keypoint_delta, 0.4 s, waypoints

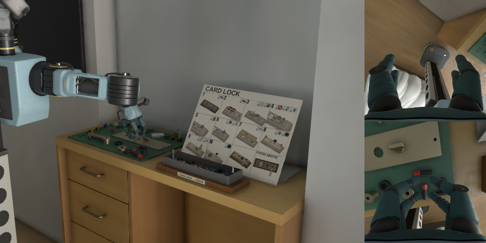R -178 538 1694, 19 97 15, 62 0 -79, 17, tips 19 -18 130, 19 16 130, -19 16 130, -19 -16 130. L -744 356 1984, 0 100 0, 98 0 -17, 112, tips 19 66 131, 19 -66 131, -19 -66 131, -19 66 131. Base. Camera 613, 0 27 96, 100 0 0

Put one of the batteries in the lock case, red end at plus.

R495509495497499505503499499t500499501i500503501m500503501r500497501 L500500500 B500500500
